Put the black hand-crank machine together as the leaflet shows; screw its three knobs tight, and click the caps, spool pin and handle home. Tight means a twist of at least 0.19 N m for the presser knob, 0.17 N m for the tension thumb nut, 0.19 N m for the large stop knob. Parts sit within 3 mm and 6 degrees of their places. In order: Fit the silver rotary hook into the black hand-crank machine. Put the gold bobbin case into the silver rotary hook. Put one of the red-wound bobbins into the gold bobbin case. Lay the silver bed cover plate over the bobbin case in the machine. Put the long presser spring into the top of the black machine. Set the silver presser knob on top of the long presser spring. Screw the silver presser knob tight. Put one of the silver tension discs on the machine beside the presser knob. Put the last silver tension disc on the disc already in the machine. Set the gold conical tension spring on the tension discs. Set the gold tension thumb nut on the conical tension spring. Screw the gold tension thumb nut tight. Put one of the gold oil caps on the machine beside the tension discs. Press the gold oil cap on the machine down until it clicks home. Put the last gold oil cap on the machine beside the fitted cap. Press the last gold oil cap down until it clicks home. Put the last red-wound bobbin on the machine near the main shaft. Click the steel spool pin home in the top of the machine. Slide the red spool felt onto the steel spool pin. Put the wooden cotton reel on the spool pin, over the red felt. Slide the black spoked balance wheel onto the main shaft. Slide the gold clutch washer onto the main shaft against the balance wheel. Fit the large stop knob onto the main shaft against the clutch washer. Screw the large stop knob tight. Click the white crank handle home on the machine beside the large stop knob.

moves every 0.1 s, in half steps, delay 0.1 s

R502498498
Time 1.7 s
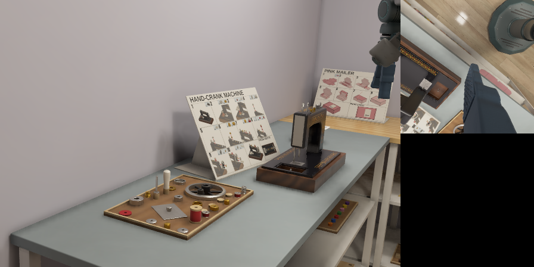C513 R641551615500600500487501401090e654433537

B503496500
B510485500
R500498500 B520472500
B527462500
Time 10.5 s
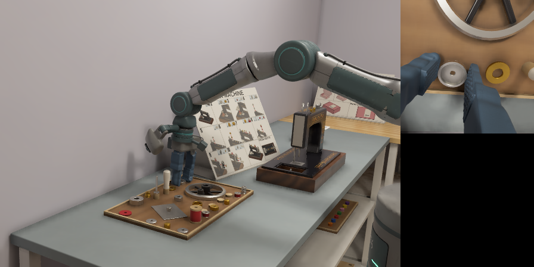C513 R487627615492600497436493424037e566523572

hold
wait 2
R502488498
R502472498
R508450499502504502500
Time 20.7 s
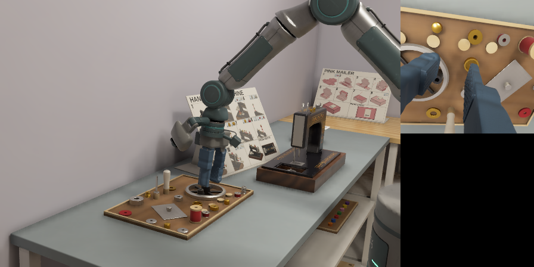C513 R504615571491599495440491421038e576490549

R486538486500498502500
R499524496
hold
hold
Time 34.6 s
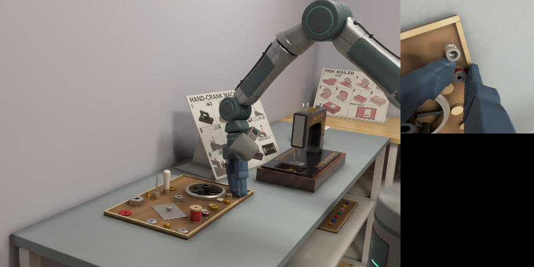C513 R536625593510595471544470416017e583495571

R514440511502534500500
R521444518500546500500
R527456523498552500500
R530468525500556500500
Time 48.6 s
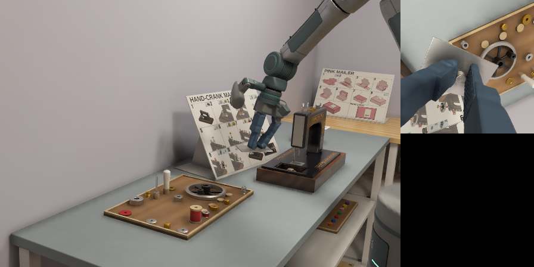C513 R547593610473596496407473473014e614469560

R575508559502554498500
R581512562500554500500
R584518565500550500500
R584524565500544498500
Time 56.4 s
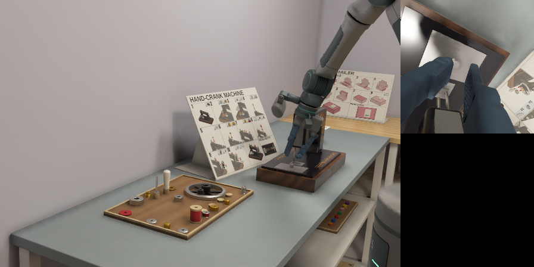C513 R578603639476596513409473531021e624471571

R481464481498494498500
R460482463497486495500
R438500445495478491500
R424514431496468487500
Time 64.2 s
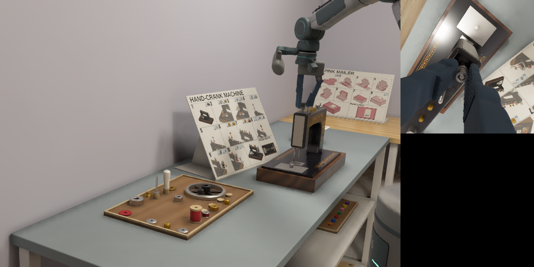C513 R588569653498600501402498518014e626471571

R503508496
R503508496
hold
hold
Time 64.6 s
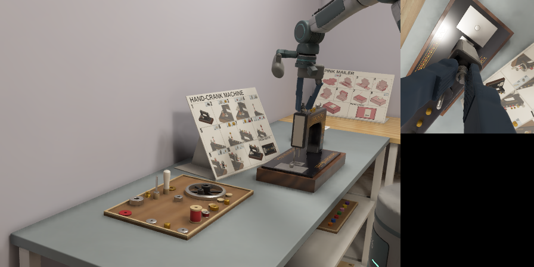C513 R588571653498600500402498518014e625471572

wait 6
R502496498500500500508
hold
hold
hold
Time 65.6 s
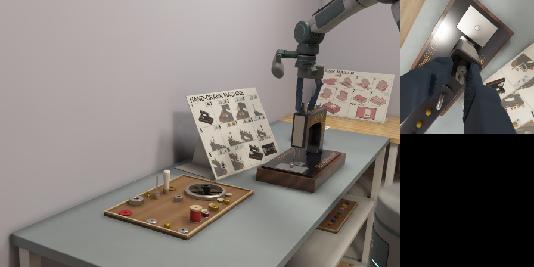C513 R588571653498600500402498518022e625471572

hold
R500496498
R498488498
R498474498
R501460496
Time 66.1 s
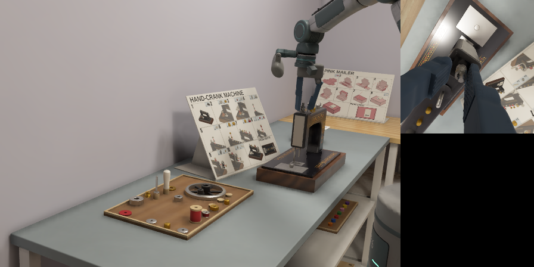C513 R588569653498600500402498518022e625471572

R501446496
R495442493500500500512
R482450485500498500500
R466464474500494500500
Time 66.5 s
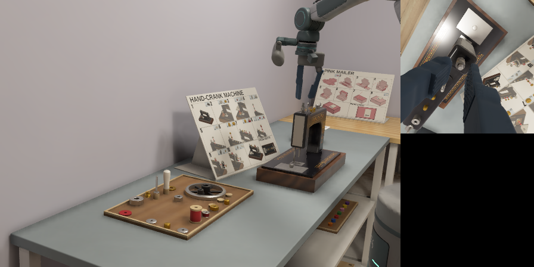C513 R586558652498600501402498518027e626469568

R448482459500492500500
R430500446500488500500
R414516433500482500500
R407528428500478500500
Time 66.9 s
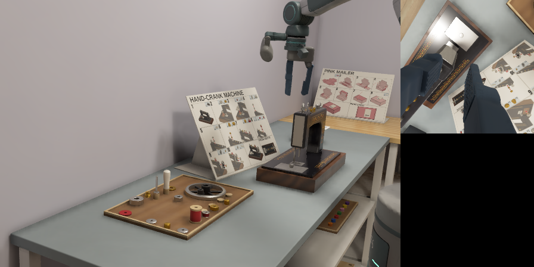C513 R572558641499600501400499509034e621468563

R403536427500476500500
R403544427500474500500
R405548427500472502500
R405550427500472502500
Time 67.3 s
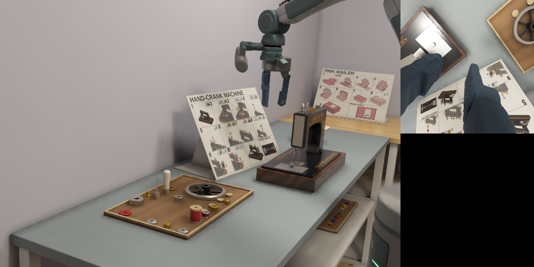C513 R551567626500600501401500490034e612470560

R407552428500470502500
R407554428498470500500
R406556430498470500500
R406558432500470502500
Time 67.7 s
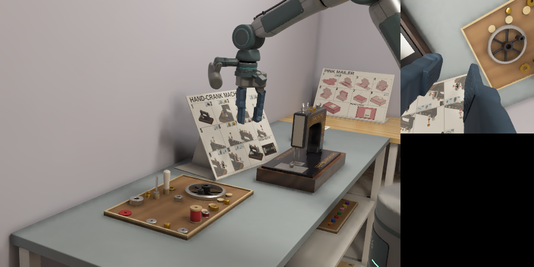C513 R531579611501600500405501469034e599475559

R408560432500470502500
R412562433500470502500
R412564433500472502500
R412568433500474502500
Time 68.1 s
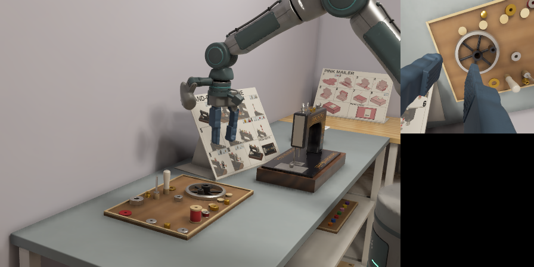C513 R511592597501600500414501449034e585484556

R414570435500476502500
R417574439500478502500
R424574445500482502500
R437572453500486502500
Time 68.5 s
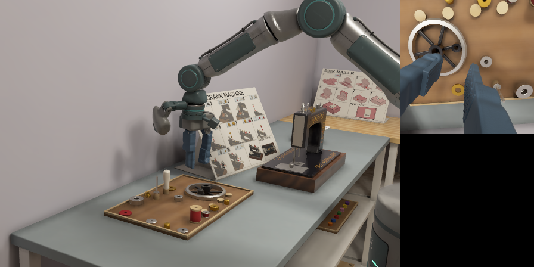C513 R494608584501600500423501436034e571498553

R455566464
R471556477500498502500
R488542490
R496526497
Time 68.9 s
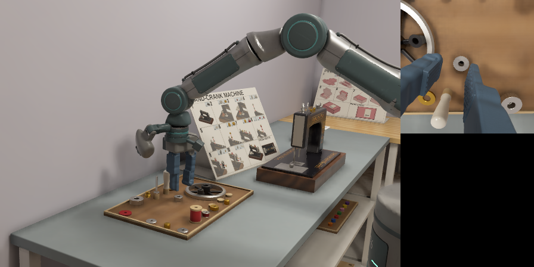C513 R486621579501600500426501433034e564508551

R502510500
hold
hold
R501508496
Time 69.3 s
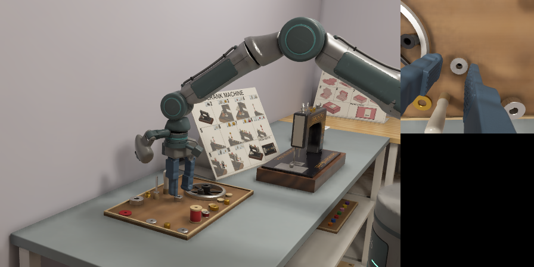C513 R486622579500600500425500433034e563508552

R501518494
R503520494
R503516496
R504510499
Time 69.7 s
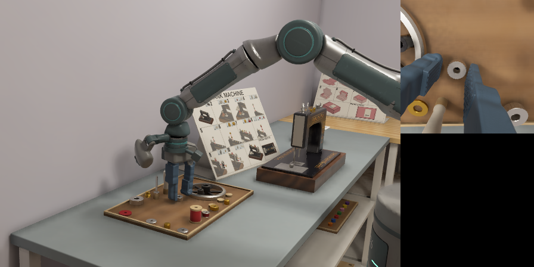C513 R486626578500600500425500433034e562510552

R504506501500500500493
R504502501
R502502498
R502502498
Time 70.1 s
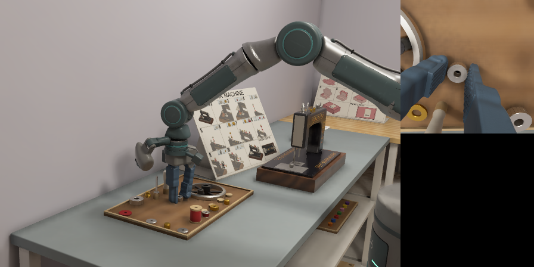C513 R487628579500600500425500433027e562511552

R502502498500500500494
hold
hold
hold
R502488498
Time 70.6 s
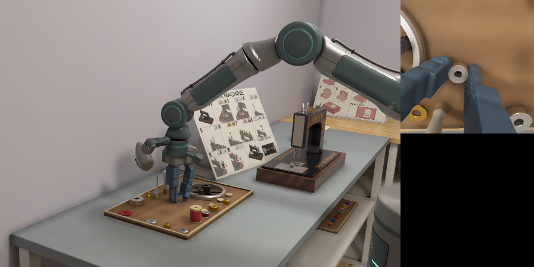C513 R487628579500600500425500433024e562511552

R502472498
R504446501
R510428504
R517414509
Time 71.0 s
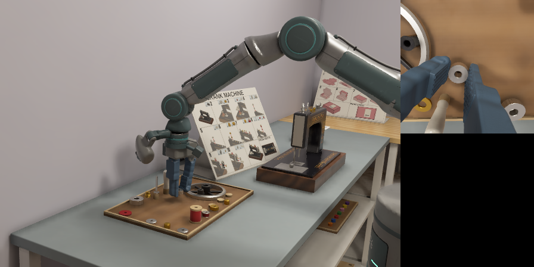C513 R487618579500600500425500433024e565505551

R526412514
R535412522
R544414530
R556412540
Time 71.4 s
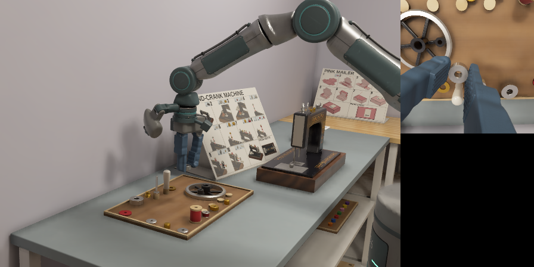C513 R494601584500600500425500433024e573494552

R569412548
R578416556
R584422559
R587428561
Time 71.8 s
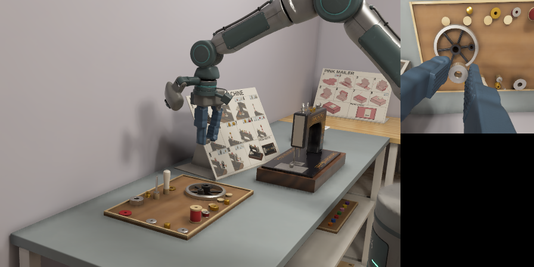C513 R509584596500600500425500433024e587482554

R591432564
R592438566
R594440568
R596446569
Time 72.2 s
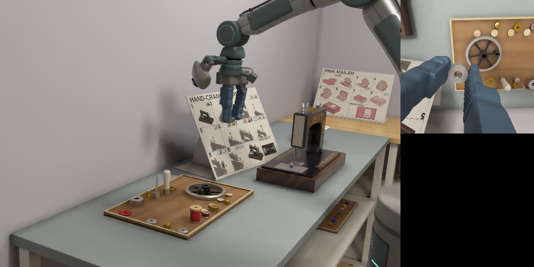C513 R528571610500600500425500433024e601474557

R598448569500502500500
R600454569
R600456571
R600460571
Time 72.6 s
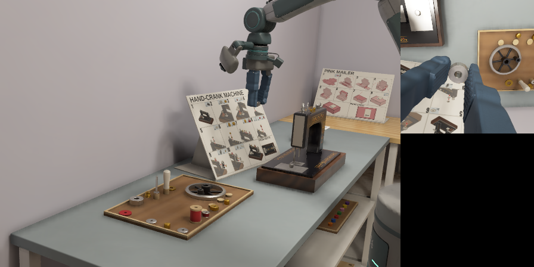C513 R549561625499600499425499434024e612469559

R599462573502500498500
R604468572
R602476572
R594486566
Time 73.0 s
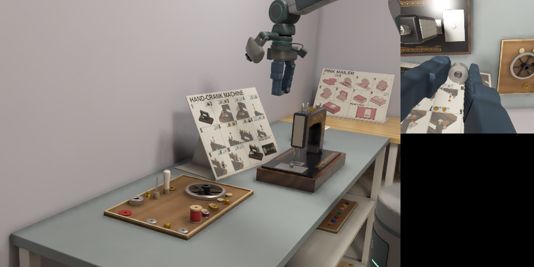C513 R570555641499600500425499434024e621468564

R583496561
R565512545
R547524532
R526526516
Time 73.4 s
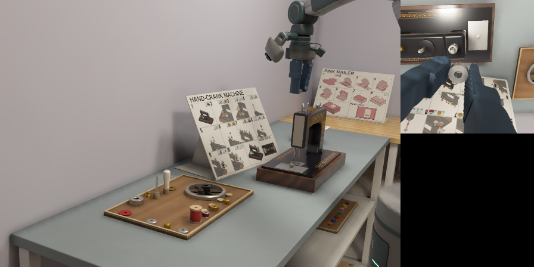C513 R584557652500600500425500434024e625470569

R512524504
R505514497
hold
hold
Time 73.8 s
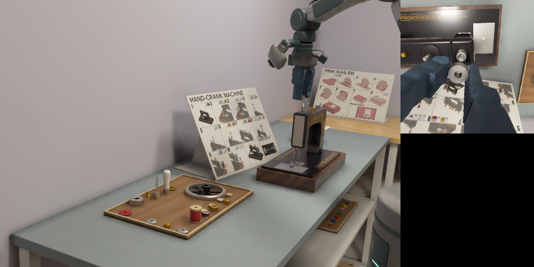C513 R585561653500600500425500434024e625470570

hold
R505498495
R507498493
R510496491
R510498489
R508500489
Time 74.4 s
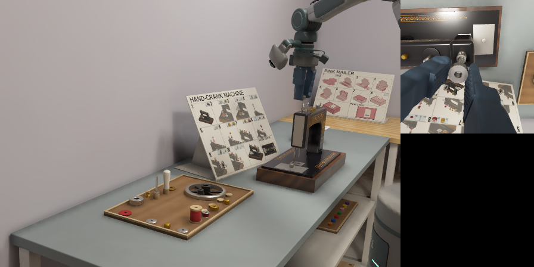C513 R586561652500600500425500434024e626469569

R507502493
R505504495
R505506497
R503506496
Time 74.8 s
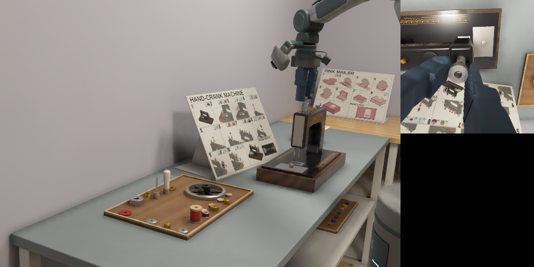C513 R587562651500600500425500434024e626469568

R503506496
R501504496
R500504498
R500504498
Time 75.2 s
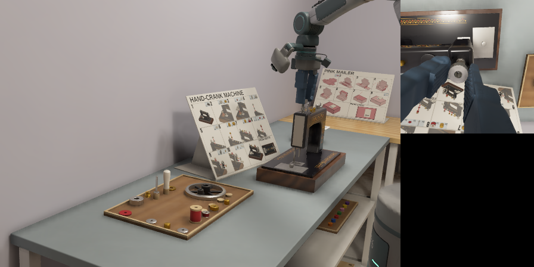C513 R587564650500600500425500434024e626469569

R502504498
R502502498
hold
hold
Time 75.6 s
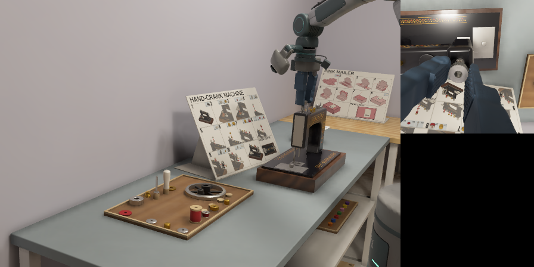C513 R587565650500600500425500434024e626469569

R502500500500524500500
R500500502500550500500
R499500504500582500500
R501500506500606500500
